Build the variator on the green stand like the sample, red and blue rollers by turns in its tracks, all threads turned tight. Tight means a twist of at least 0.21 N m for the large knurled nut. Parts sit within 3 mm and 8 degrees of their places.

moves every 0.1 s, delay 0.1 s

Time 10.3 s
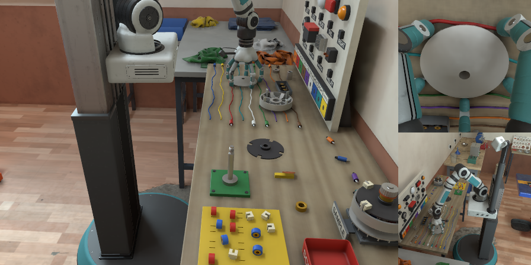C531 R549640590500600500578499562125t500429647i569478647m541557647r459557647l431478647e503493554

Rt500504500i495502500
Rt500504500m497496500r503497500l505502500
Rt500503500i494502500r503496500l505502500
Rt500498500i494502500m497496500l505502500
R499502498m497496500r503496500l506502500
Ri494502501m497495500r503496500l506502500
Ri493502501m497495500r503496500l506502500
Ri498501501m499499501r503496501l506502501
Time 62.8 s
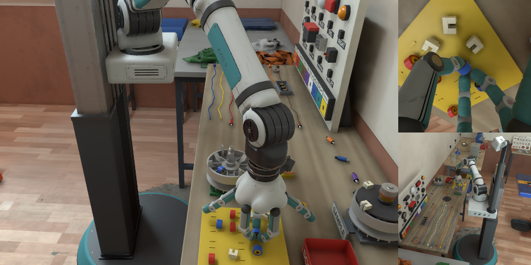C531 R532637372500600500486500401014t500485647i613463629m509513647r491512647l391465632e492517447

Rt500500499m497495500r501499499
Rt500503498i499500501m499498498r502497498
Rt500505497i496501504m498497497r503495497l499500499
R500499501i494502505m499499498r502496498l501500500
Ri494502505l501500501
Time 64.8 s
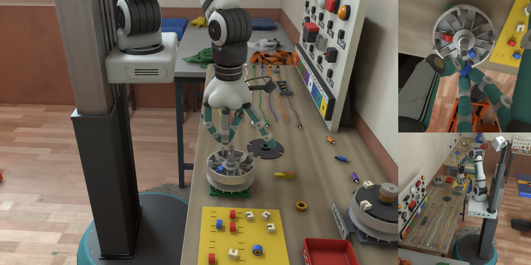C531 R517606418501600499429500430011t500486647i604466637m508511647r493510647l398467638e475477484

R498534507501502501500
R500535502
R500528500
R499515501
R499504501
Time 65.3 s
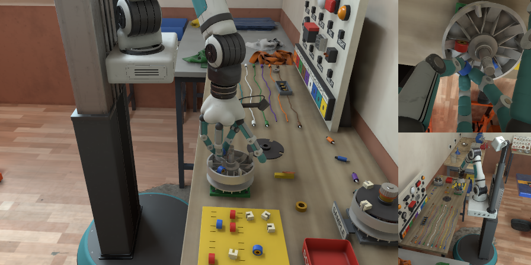C531 R515621423500600500425500433011t500486647i604466637m508511647r493511647l398467638e479481478

hold
hold
R500500500499500499500
R500501500
R500504500
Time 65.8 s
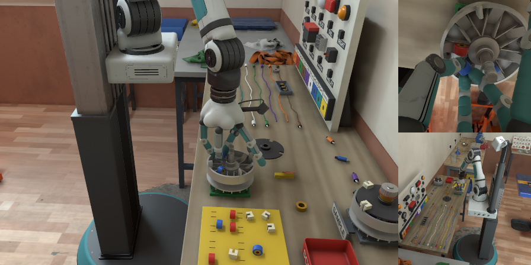C531 R515622423500600500426500433011t500486647i604466637m508511647r493510647l398467638e480481478

R500506500
hold
R499501501
hold
hold
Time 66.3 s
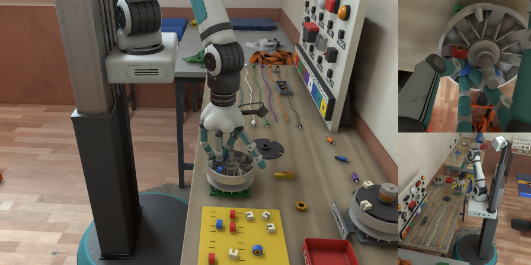C531 R515624423501600500426500433011t500486647i604466637m508511647r493510647l398467638e481482477

hold
Rt500502499m499498499r501498499
R500499501499500499500t500501500m500499500r500499500
Rt500499500m500501500r500501500
Rm501501500r499501500
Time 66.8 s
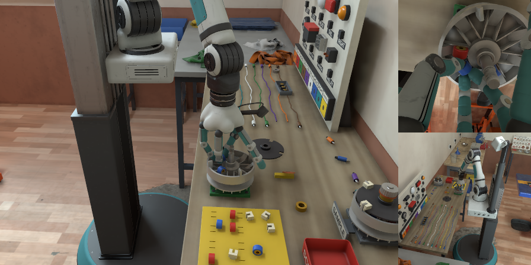C531 R515624423501600499426500433011t500486647i604466637m508511647r492511647l398467638e480482477

Rt500499500m501501500r499501500
R499499500t500499500m501501500r499501500
Rt500497500m502502500r498502500
R500497500t500499500m501501500r499501500
R500487500500500501500t500496500i502500499m502503500r497504500l498499499
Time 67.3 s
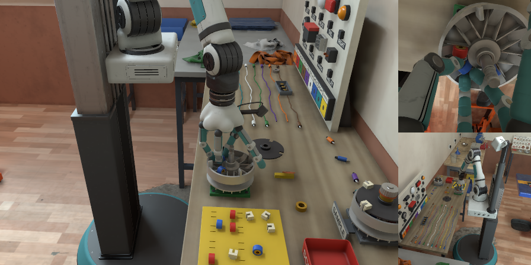C531 R515624423501600499426500433015t500484647i604466637m509513647r491512647l398467638e480482477

R500474500501500501500t500496500i505498496m502503500l494498495
R500462500501501500500t500497499i506498495r498503499l492497494
R499457498500503500500i505498496l494498494
R500469489500509500500l493497493
R502487478500516500500i503499497l493498494
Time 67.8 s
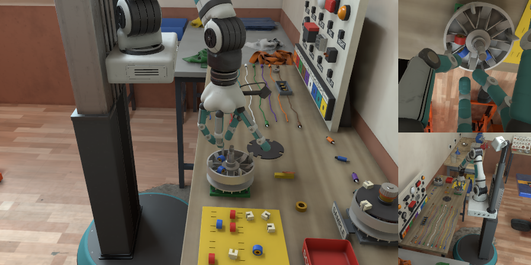C531 R516609422501600499424500435024t500480646i609464633m511516647r489516646l393465635e475476485

R504507467501528500500i503499497l495498495
R505521459501538500500l497499498
R506527455500542501500l496499496
R506527455499543501500l497499497
R506526457499541500500
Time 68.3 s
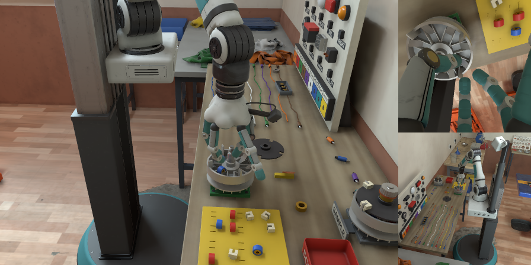C531 R518613404500600500401500486024t500480646i613463629m512516647r488516646l389464631e480485471

R504526461499536500500
R502526474499523500500
R501523488499510499500
R500512497498503499500
hold
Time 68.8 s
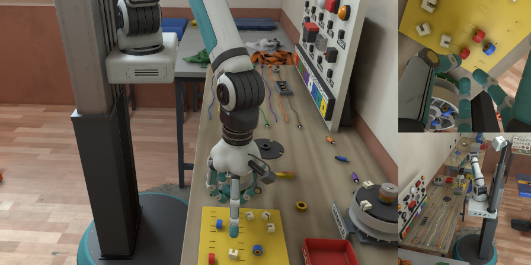C531 R520628386500600501408499539024t500480646i613463629m512516647r488516646l387463629e485499456

hold
R500499501500500500500
hold
hold
R499507501
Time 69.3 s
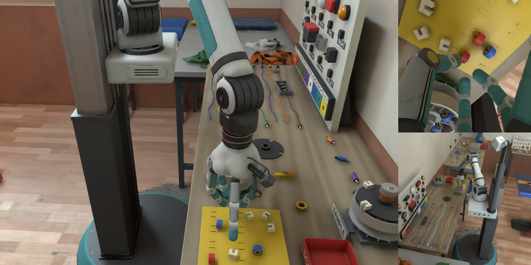C531 R520629386500600500408500539024t500480646i613463629m512516647r488516646l387463629e485500456

R499516501
R499518501
R499514501t500501500m498498499r500499500
R499508501t500504500m497495499r502496500
R499503501
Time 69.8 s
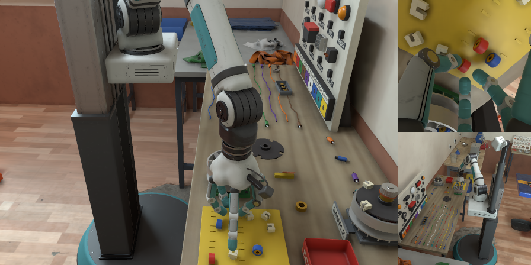C531 R520636386500600500408500539024t500480646i613463629m511516647r488516646l387463629e487504453

Rt500504500m497496500r503496500
Rt500504500m497496500r503496500
Rt500504500m497496500r503496500
Rt500504500m497496500r501500500
Rt500501499m499499499r501498499
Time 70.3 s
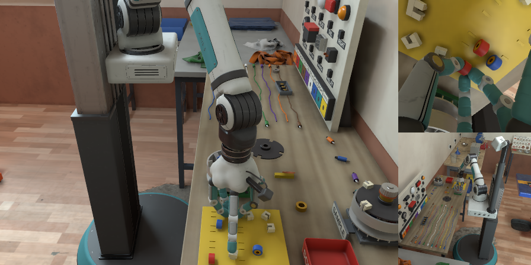C531 R520637386500600500408500539012t500485647i613463629m507510647r491512647l387463629e487504453

Rt500503498i496501503m498497498r502497498l503501503
Ri494502505l506502505
Rt500505498i494502505r503496498
R500496501i496502504l504501504
R500484501t500504498i496502503m498497498l505502504
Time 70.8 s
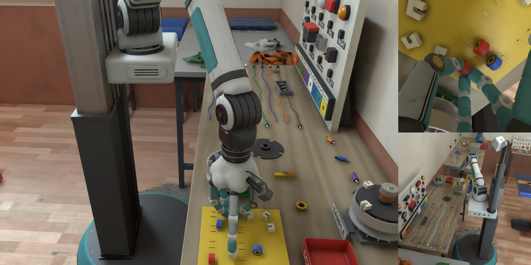C531 R520637386500600500408500539011t500486647i608465633m507510647r492511647l392465634e487504453

R499469502i495502504l505502504
R499455505500498500500l503501502
R499448511500495500500l502501501
R499458527500491500500
R500475543500488500500
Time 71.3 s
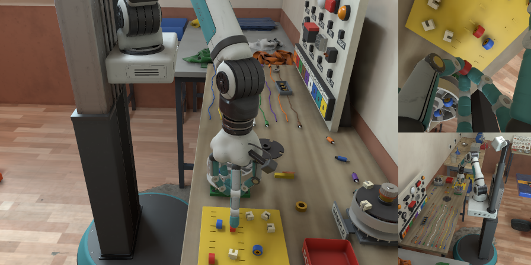C531 R520619388500600499407500536010t500486647i602467638m507510647r492511647l397467637e483494461

R500494546500487500500
R499508539501489500500
R500520524501493500500
R500525510
R500517503501499500500
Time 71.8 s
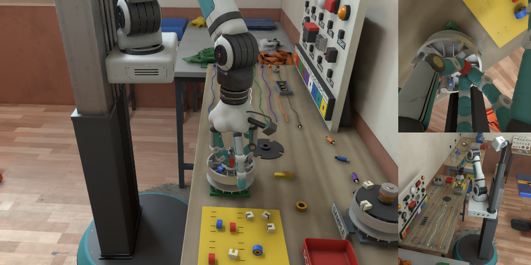C531 R520617408500600499401500517010t500486647i602467638m507510647r492511647l398467638e482485472

R499505501
hold
hold
R500500501498500501500
R500501501496501501500
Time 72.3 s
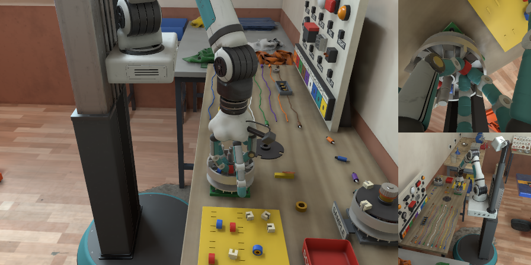C531 R520622409500600500401500516010t500486647i602467638m507510647r492511647l398467638e483487470

R500502501497501501500
R499503501
R499503501
hold
hold
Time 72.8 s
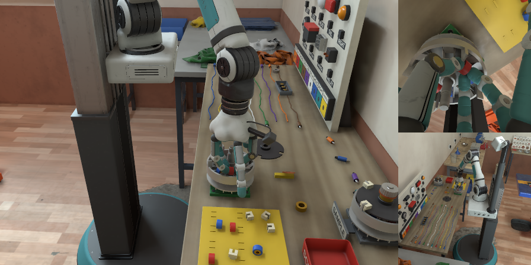C531 R520623409498600496401499517010t500485647i602467638m507509647r492510647l398467638e484487471

R499498501
R499496500
R499497500501500500500
R499498500503499500500
R499501500
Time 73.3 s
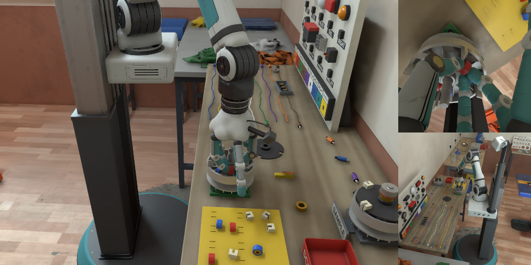C531 R520622409498600497401499517010t500485647i602467638m507509647r492511647l398467638e483486471

R499503500501500500500
R499502501
R499501501
hold
Rt500505498r501498499
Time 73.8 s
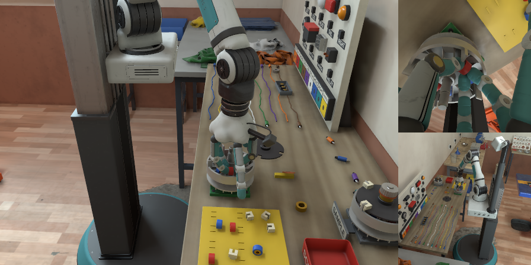C531 R520623409498600500401498516010t500485647i602467638m507509647r492510647l398467638e484487469

Rt500504498m499498499
R499500501499500500500t500501500m500499500r500499500
Rt500499500m500501500r500501500
R500501501r500501500
Rt500499499m501501500
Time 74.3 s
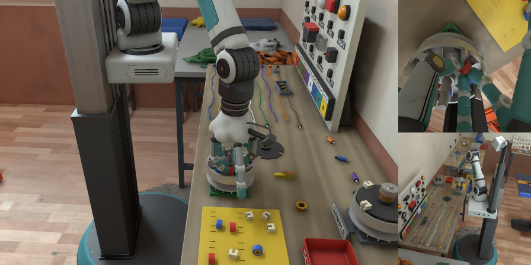C531 R520623409498600499401498516011t500484647i602467638m507510647r492510647l398467638e484487470

Rm501501500r499502500
R499499501t500499500m502502500r498503501
Rt500499500r498504501
Rm501501500r497504501
Rt500501500r497505501
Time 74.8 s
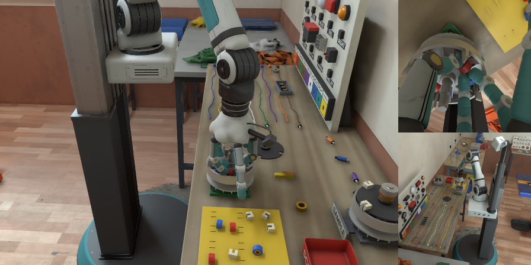C531 R520623409498600499401498516014t500483647i602467638m509512647r492510646l398467638e484487470

Rt500501500
Rr498505502
Rr498505503
R499494500
R498482499
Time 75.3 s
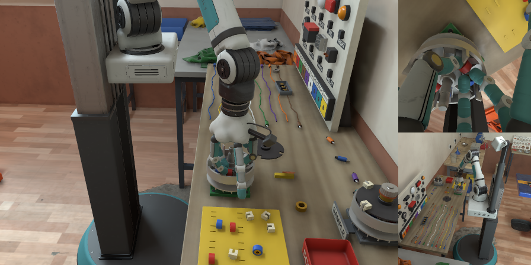C531 R520623409498600499401498516015t500483647i602467638m509512647r491512645l398467638e484487470

R497474493t500498500i501500500m501502500r497504502
R495472482499499499500i506498496m502503500r499501500l494498496
R492481469500498499500i507497494r500499499l492497494
R489496457501498500500i505498495l492497494
R487508450500498500500i504499497l495498495
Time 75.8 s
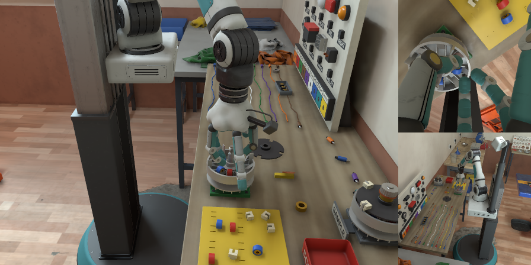C531 R518612401499600498401499515021t500482647i607465635m510514647r488516648l393466635e480485471

R487513448500497500500i503499498l497499497
R487514448500497500500
R487515449500497499500i504499496
R487514451i504499496l498499498
R488514455499498500500
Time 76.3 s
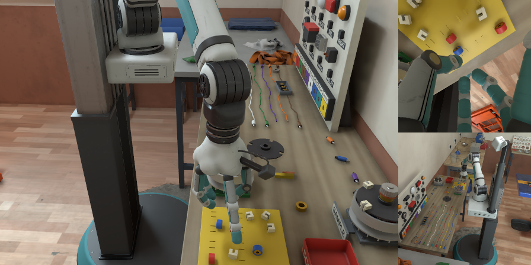C531 R511619372500600500400500510021t500481647i609465633m511515647r488515647l391465633e480501452

R491515465499498500500
R495518480l496499496
R498515492
R499507499
Rl498499498
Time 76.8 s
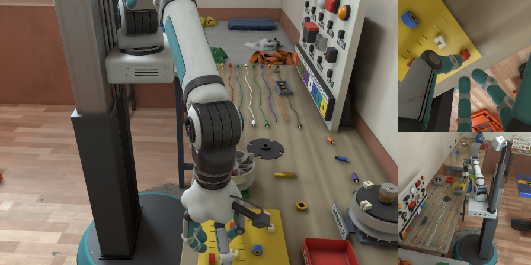C531 R507628356500600500400500507021t500481647i612464629m511515647r489515647l391465633e479517441

hold
R500499501
R500503501l496499496
R500511502
R500516502
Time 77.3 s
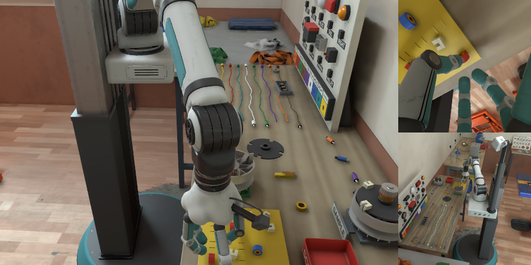C531 R507629356500600500400500507021t500481647i612464629m511515647r489515647l392465633e479517441

R500516501
R499512501t500504500m498497500r503497500l495498496
R499506501t500506500m497496500r504495500
Rm497496500
R500499501t500506499m496495499r504495499
